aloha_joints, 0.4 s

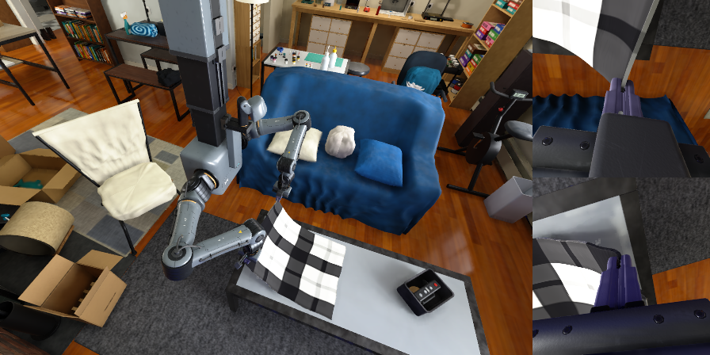R joints 118 68 -121 130 -83 11 61, 328 -336 222, -13 0 -99, -99 4 13, 3. L joints 110 22 -111 122 -69 16 96, 344 73 222, -13 0 -99, -99 4 13, 3. Torso joints 412. Base. Camera 523 -744 1310, -21 64 -74, 93 36 5
[1.917, 0.380, -1.929, 2.123, -1.197, 0.287, 1.676, 0.03, 2.053, 1.195, -2.110, 2.272, -1.457, 0.187, 1.070, 0.03, 0.412, 0.000, 0.000, 0.000]

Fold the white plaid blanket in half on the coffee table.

[1.922, 0.381, -1.925, 2.115, -1.200, 0.306, 1.669, 0.00, 2.068, 1.188, -2.118, 2.265, -1.461, 0.208, 1.066, 0.00, 0.414, 0.000, 0.000, 0.000]
